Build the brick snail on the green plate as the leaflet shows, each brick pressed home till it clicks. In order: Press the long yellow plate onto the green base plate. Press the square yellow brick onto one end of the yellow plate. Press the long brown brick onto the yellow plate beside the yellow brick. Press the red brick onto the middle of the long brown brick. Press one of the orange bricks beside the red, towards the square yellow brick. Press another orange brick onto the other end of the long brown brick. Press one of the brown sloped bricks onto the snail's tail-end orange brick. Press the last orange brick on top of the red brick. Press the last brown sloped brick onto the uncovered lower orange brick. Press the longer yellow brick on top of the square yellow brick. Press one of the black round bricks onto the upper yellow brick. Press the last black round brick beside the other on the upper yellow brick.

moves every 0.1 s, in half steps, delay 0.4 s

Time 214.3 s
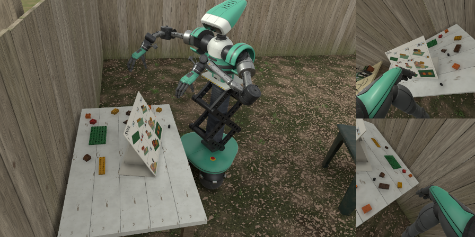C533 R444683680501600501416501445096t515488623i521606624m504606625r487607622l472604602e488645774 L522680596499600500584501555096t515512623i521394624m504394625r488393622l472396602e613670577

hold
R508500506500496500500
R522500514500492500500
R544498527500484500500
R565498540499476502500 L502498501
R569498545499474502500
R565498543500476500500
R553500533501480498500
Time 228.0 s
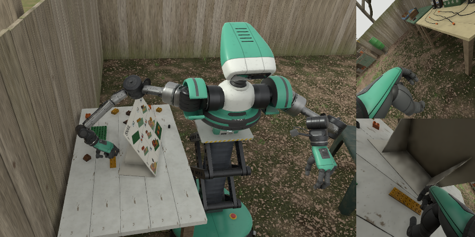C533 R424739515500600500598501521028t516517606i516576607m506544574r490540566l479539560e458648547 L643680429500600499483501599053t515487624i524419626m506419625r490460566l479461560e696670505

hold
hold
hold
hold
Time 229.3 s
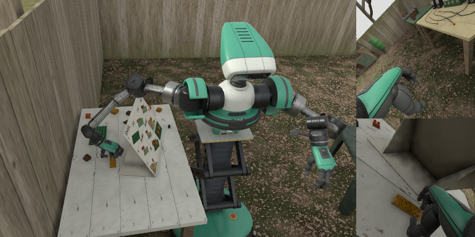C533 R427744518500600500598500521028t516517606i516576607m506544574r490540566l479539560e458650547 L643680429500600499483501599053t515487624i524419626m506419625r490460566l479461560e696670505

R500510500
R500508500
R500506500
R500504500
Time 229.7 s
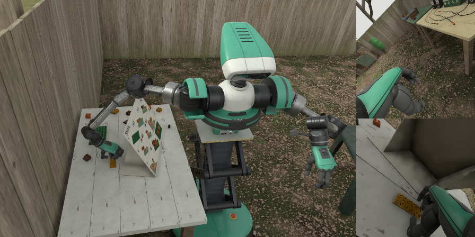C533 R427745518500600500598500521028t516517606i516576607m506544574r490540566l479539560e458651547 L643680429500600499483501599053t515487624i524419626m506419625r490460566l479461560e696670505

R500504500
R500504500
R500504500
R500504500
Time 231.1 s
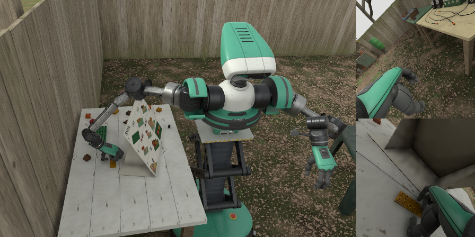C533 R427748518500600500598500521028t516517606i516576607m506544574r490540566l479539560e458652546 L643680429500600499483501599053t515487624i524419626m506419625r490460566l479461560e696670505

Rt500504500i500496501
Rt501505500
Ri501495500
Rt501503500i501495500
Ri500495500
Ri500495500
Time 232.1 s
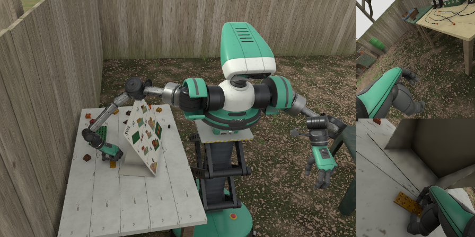C533 R427748518500600500598500521018t517523606i517568607m506544574r490540566l479539560e458652546 L643680429500600499483501599053t515487624i524419626m506419625r490460566l479461560e696670505

Rt500503499m500500497r500500497
R500502500t500504499i500496499m500500497r500500497l500500497
Rm500500497r500500497
Ri501495499m500500497r500500497l501500498
Rm500500497r500500497l501501498
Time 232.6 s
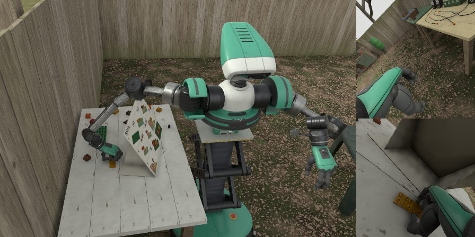C533 R427748518500600500598500521016t517524606i517567607m506544573r490540564l479539558e458652546 L643680429500600499483501599053t515487624i524419626m506419625r490460566l479461560e696670505

Rm500500497r500500497l500501498
hold
Rm500500497r500501498l500500498
hold
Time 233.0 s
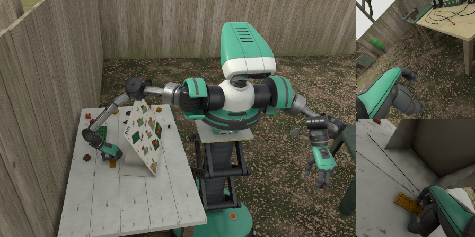C533 R427748518500600500598500521016t517525606i517567608m506544569r490540561l479540556e458652546 L643680429500600499483501599053t515487624i524419626m506419625r490460566l479461560e696670505

R500498500t500504499i501494498m500501498l500501498
R500494500t500507498i501491497m500501498r499501499
R500488500r499501498
R502484500t500508497i501490496l500501499
R502478500m500500499r500501499
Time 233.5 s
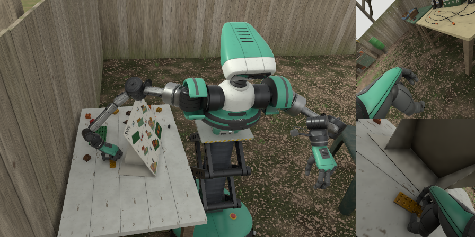C533 R427748518500600500598500521016t517525607i518567608m506544565r490541558l479541553e458652546 L643680429500600499483501599053t515487624i524419626m506419625r490460566l479461560e696670505

R500466500
R500454492
R504440472500506500500
R509432449500510500500
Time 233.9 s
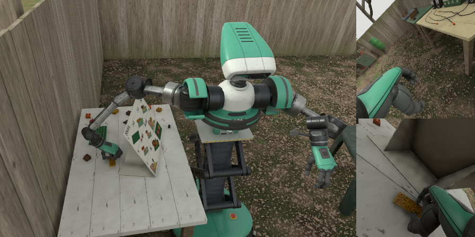C533 R427745518500600500598500521016t517525607i517567608m506545563r490542557l478542552e458650547 L643680429500600499483501599053t515487624i524419626m506419625r490460566l479461560e696670505

R511432433500512498500
R511438423500514498500
R510444418500516500500
R511450425500516500500
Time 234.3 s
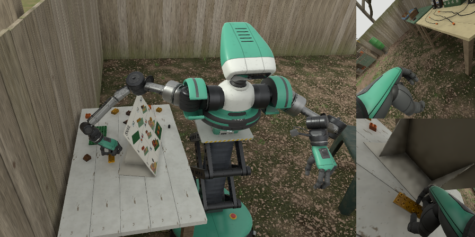C533 R428733512500600500598500517016t517525607i517567608m506545563r490542557l478542551e459645549 L643680429500600499483501599053t515487624i524419626m506419625r490460566l479461560e696670505

R508458436500512500500
R507466448500510500500
R506476464
R505486479498504500500
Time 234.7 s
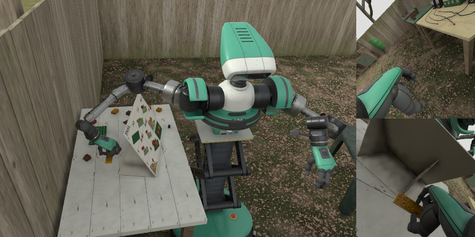C533 R430721496500600500600500507016t517525607i517567608m506545563r490542557l478542551e457642545 L643680429500600499483501599053t515487624i524419626m506419625r490460566l479461560e696670505

R502494490
hold
hold
B499500498
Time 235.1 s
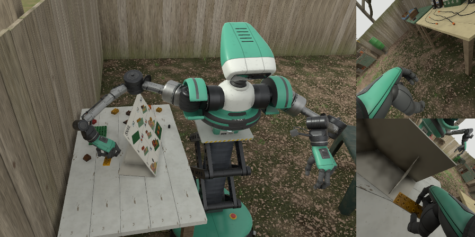C533 R431716488500600500600500502016t517525607i517567608m506545563r490542557l478542551e456642543 L643680429500600499483501599053t515487624i524419626m506419625r490460566l479461560e696670505

B495501490
B488504476
B481506461
B475508449
B471510439
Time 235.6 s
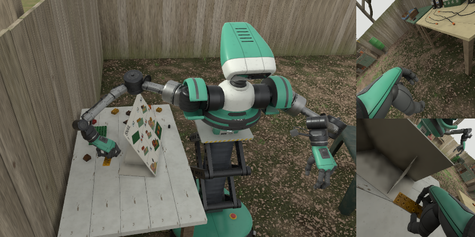C533 R431716488500600500600500501016t517525607i517567608m506545563r490542557l478542551e456642545 L642680429500600499483501599053t515487624i524419626m506419625r490460566l479461560e695670504

B467512431
B465512426
B464512424
B465513425
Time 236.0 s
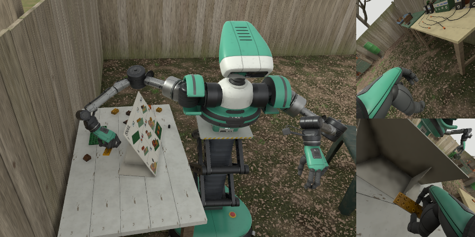C533 R428716515500600500599500489016t517525607i517567608m506545563r490542557l478542551e461642571 L630680430500600499495501600053t515487624i524419626m506419625r490460566l479461560e692670498

B466512428
B469511435
B474509445
B479507456
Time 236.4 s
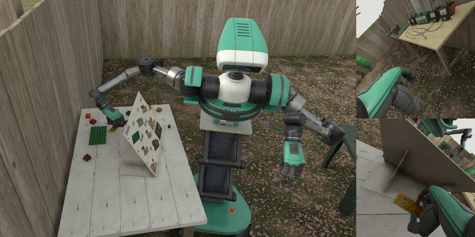C533 R430716563500600500595500468016t517525607i517567608m506545563r490542557l478542551e475642611 L609680437500600499517501599053t515487624i524419626m506419625r490460566l479461560e684670489

B485504469
R497500497 B492502484
B497499492
R499500496502500499500 B497494485
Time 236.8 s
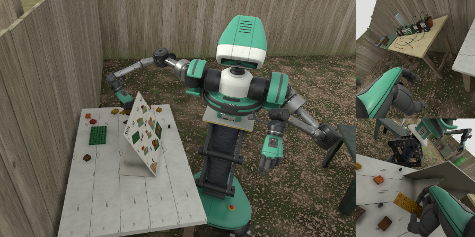C533 R440716602500600500587500451016t517525607i517567608m506545563r490542557l478542551e491642639 L594680445500600499534501594053t515487624i524419626m506419625r490460566l479461560e677670483

B494489470
R498502505 B490484455
B486480443
B483476433
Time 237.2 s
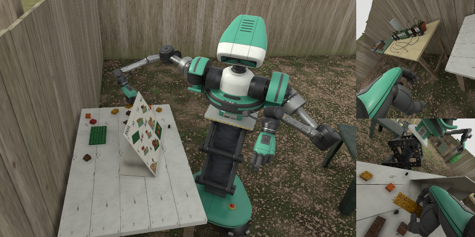C533 R443715611500600500585500447016t517525607i517567608m506545563r490542557l478542551e495642645 L589680447500600499539501592053t515487624i524419626m506419625r490460566l479461560e674670482

B482474428
B482474426
B482475427
B483477432
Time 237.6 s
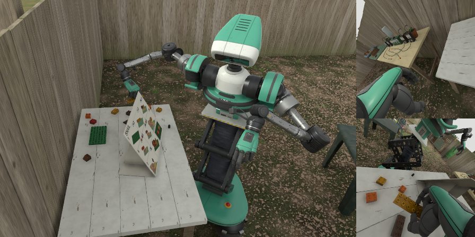C533 R446716639500600501576501435016t517525607i517567608m506545563r490542557l478542551e502642668 L567680456499600500552501586053t515487624i524419626m506419625r490460566l479461560e653670478

B486479441
B489483452
B492488465
B495494481
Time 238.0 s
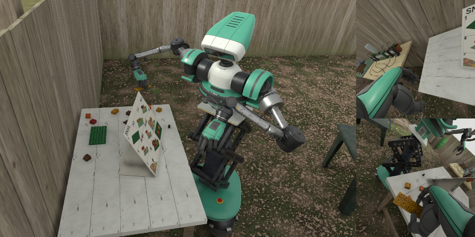C533 R456716680500600500561500421016t517525607i517567608m506545563r490542557l478542551e518642696 L536680475500600500569501573053t515487624i524419626m506419625r490460566l479461560e625670478

hold
hold
hold
hold
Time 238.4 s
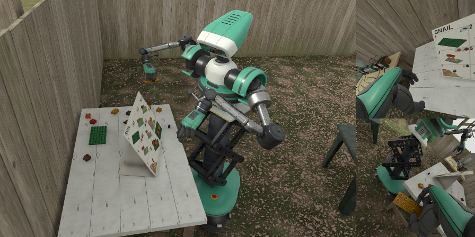C533 R467716703500600500550500413016t517525607i517567608m506545563r490542557l478542551e528642708 L520680490500600499578501563053t515487624i524419626m506419625r490460566l479461560e611670481

hold
hold
hold
hold
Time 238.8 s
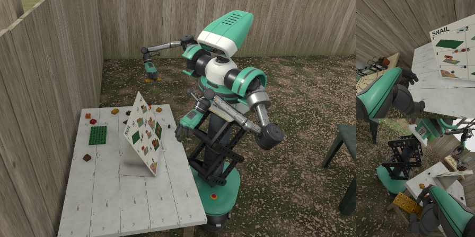C533 R468715703500600501550500413016t517525607i517567608m506545563r490542557l478542551e528642708 L520680490499600500578501563053t515487624i524419626m506419625r490460566l479461560e612670480

R494500486500506500500
R484504470500512500500
R472508448500522500500
R462510429500528500500
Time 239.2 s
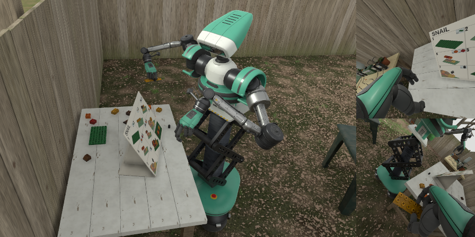C533 R468716703500600500550500413016t517525607i517567608m506545563r490542557l478542551e528642708 L520680490499600500578501563053t515487624i524419626m506419625r490460566l479461560e612670481

R454510416499534501500
R451512411499538501500
R451512408499538501500
R451512408499538501500
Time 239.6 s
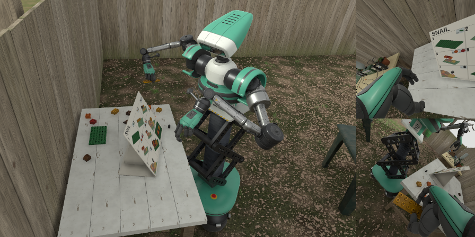C533 R464717695500600501540501408016t517525607i517567608m506545563r490542557l478542551e527643708 L520680490499600500578501563053t515487624i524419626m506419625r490460566l479461560e612670481

R449512407499538501500
R449512407499538501500
R451512408499538501500
R450512409499540501500
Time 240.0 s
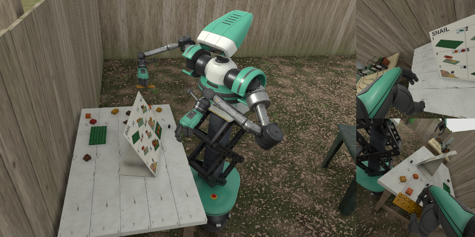C533 R453720677500600501514501401016t517525607i517567608m506545563r490542557l478542551e522644707 L520680490499600500578501563053t515487624i524419626m506419625r490460566l479461560e612670481

R448512408499540501500
R449512407499538501500
R449512407500538503500
R451512408500538503500
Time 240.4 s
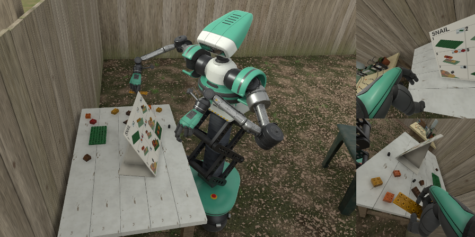C533 R443723657501600501487501401016t517525607i517567608m506545563r490542557l478542551e514644705 L520680490499600500578501563053t515487624i524419626m506419625r490460566l479461560e612670481

R451512408500538503500
R451512405499538501500
R449512404497538503500
R449512407499538501500
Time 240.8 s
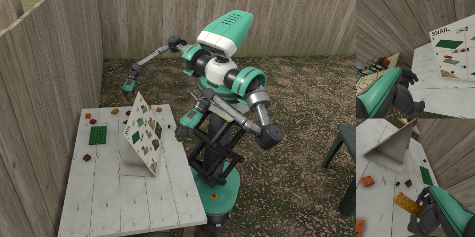C533 R432726638501600501460501409016t517525607i517567608m506545563r490542557l478542551e501643700 L520680490499600500578501563053t515487624i524419626m506419625r490460566l479461560e612670481

R449512407500540503500
R448512408500540503500
R448512408500538503500
R447512407500538503500e439526416
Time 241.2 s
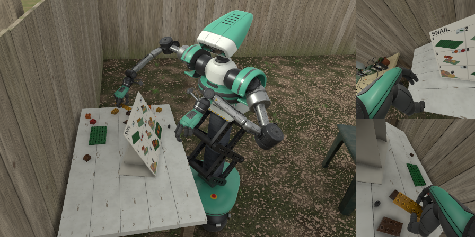C533 R422729618501600500436501423016t517525607i517567608m506545563r490542557l478542551e487646691 L520680490499600500578501563053t515487624i524419626m506419625r490460566l479461560e612670481

R448512408501540501500
R447510407501540501500
R450514409501538501500
R453518415500536503500
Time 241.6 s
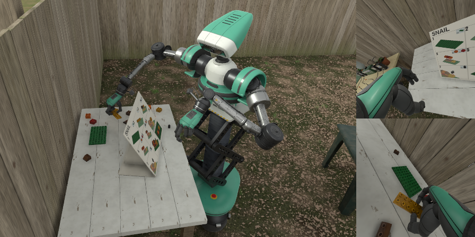C533 R411732599501600500418501443016t517525607i517567608m506545563r490542557l478542551e474653676 L520680490499600500578501563053t515487624i524419626m506419625r490460566l479461560e612670481

R461524430500532503500
R470530446501524501500
R480530469501514501500
R489524488501508501500
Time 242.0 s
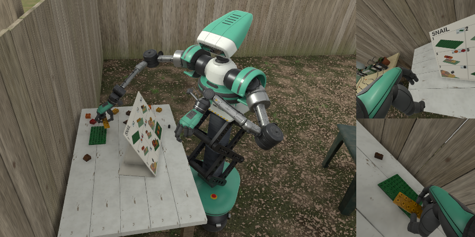C533 R401735580501600500405501468016t517525607i517567608m506545563r490542557l478542551e465659654 L520680490499600500578501563053t515487624i524419626m506419625r490460566l479461560e612670480

R496514499
hold
R500500503500500503500
hold
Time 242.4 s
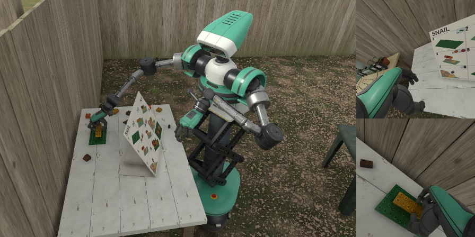C533 R395741570501600500402501482016t517525607i517567608m506545563r490542557l478542551e464664641 L520680490499600500578501563053t515487624i524419626m506419625r490460566l479461560e612670480

R500500500
hold
hold
hold
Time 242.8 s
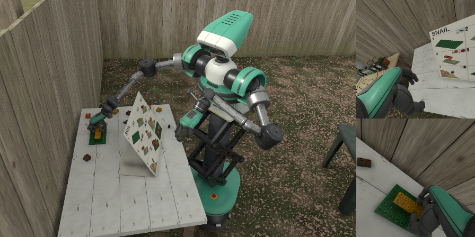C533 R395742570500600500401500483016t517525607i517567608m506545563r490542557l478542551e464664641 L520680490499600500578501563053t515487624i524419626m506419625r490460566l479461560e612670481

R500502497500500494500
R500504492498500490500
R499506489497500489500
R501510490498500490500t500509496i502491497r500501499
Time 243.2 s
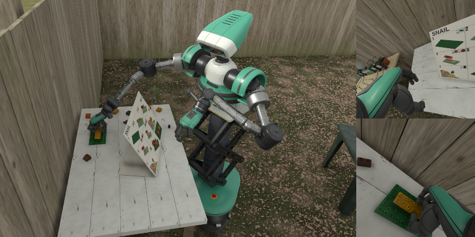C533 R395742570500600500401500483016t517525607i517567608m506545563r490542557l478542551e464664641 L520680490499600500578501563053t515487624i524419626m506419625r490460566l479461560e612670481

R501512496498500493500
R500512497
R499510501501500499500
R499508501
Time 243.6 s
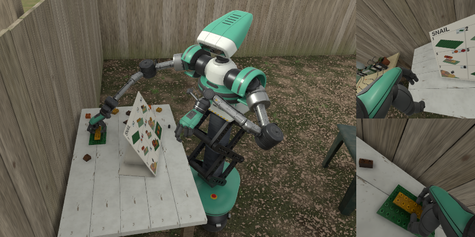C533 R395743568507600499402507483016t517525607i517567608m506545563r490543556l478542551e464665637 L520680490499600500578501563053t515487624i524419626m506419625r490460566l479461560e612670480

R499506501
R499504501
R497504503
hold
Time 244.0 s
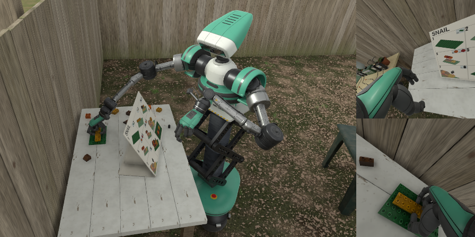C533 R395746568509600499402509483016t517525607i518567609m506545563r490543556l478542551e464666636 L520680490499600500578501563053t515487624i524419626m506419625r490460566l479461560e612670481

hold
R499504501
hold
hold
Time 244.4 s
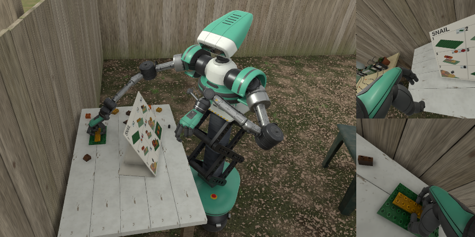C533 R395746568508600499402508483016t517525607i518567608m506545563r490543556l478542551e465666635 L520680490499600500578501563053t515487624i524419626m506419625r490460566l479461560e612670481

hold
R499502501
R499498501
R500496503500504500500e497490500
R501496501499506501500
R503496500500506500500
hold
R500500500500500500500
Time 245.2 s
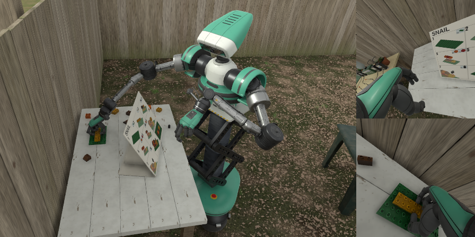C533 R394746568509600499402508484016t517525607i518567609m506545563r490543556l478542551e464666635 L520680490499600500578501563053t515487624i524419626m506419625r490460566l479461560e612670481

R500504500
R500504500
R500504500
hold
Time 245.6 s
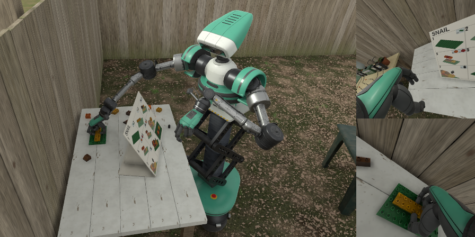C533 R395746568508600499401508486016t517525607i518567609m506545563r490543556l478542551e464665635 L520680490499600500578501563053t515487624i524419626m506419625r490460566l479461560e612670481

hold
hold
hold
hold
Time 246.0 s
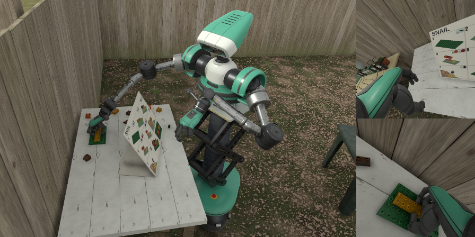C533 R395746568508600498401508486016t517525607i518567608m506545563r490543556l478542551e464665635 L520680490499600500578501563053t515487624i524419626m506419625r490460566l479461560e612670481

R500500500
R500496500
hold
R500496500499502501500t502508497
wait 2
R501502501
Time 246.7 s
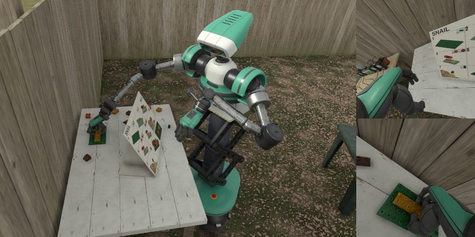C533 R395746568508600499401508486016t517525607i518567609m506545563r490543556l478542551e464665635 L520680490499600500578501563053t515487624i524419626m506419625r490460566l479461560e612670481

R500504500
R500504500
hold
R503504500
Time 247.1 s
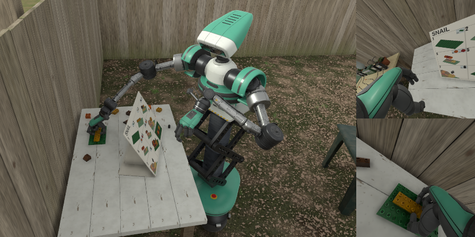C533 R395746568507600498401507487016t518525607i518567609m506545563r490543556l478542551e464665636 L520680490499600500578501563053t515487624i524419626m506419625r490460566l479461560e612670481

hold
hold
hold
hold
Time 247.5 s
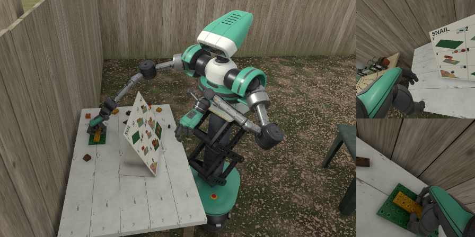C533 R394746568507600498401507487016t518525607i518567608m506545563r490543556l478542551e464666635 L520680490499600500578501563053t515487624i524419626m506419625r490460566l479461560e612670481

R500500500
R500496500
R500496500500494500500
R499496501500490500500
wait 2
R500502500
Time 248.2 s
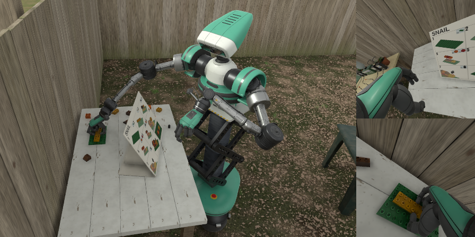C533 R395746568507600498401507485016t519525607i518567609m506545563r490543556l478542551e464665636 L520680490499600500578501563053t515487624i524419626m506419625r490460566l479461560e612670481

hold
R500504500
hold
R500502500
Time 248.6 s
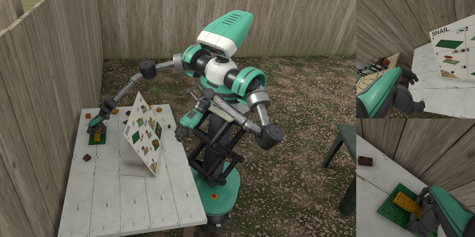C533 R394746568508600498402507483016t519525607i518567609m506545563r490543556l478542551e464665636 L520680490499600500578501563053t515487624i524419626m506419625r490460566l479461560e612670481

hold
hold
hold
hold
Rt499504498i500495498
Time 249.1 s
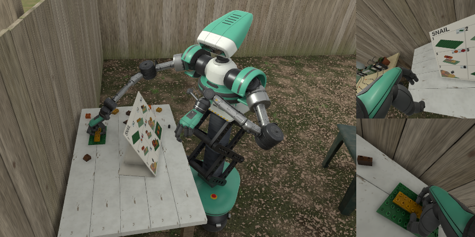C533 R394746568507600498402507483016t518525607i518567608m506545563r490543556l478542551e464666636 L520680490499600500578501563053t515487624i524419626m506419625r490460566l479461560e612670481

R500500500t499500500i500499500
R501498501t500499500i500501500
R501496501t500498500i500502500
R500494500t500497500i500503500
R500492500t500496500i500503500
R500488500500500503500t499498499i499505499m500499505r500500503l500499501
R501486501502502507500i499503499m500500506r500499504l501497503
R501488501502502510500m500500506r500496505l501497505
R501492501502502510500m500500506r500498506l501499505
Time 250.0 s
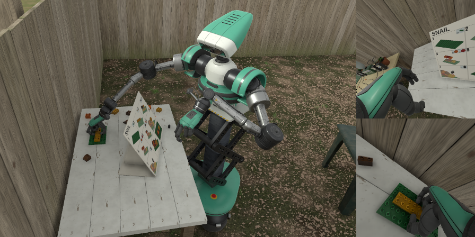C533 R394745568508600498402507483020t518522608i518570608m506545563r490543556l478542551e464665636 L520680490499600500578501563053t515487624i524419626m506419625r490460566l479461560e612670481

R501496501502502507500m500499505r500500504l500500504
Rr500501503l500500503
Rm500500502r500500502
hold
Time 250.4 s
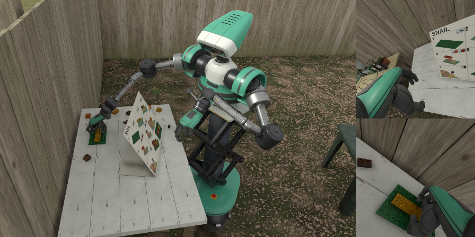C533 R394743568502600500401501484022t517521607i517572608m506544570r490540562l479539556e464664638 L520680490499600500578501563053t515487624i524419626m506419625r490460566l479461560e612670481

Rt500503500i500497500r500499502l500500501
Rt500509500i501492500
R500500500t500512500i501488500
Ri501488500
Rt500506500i500495500
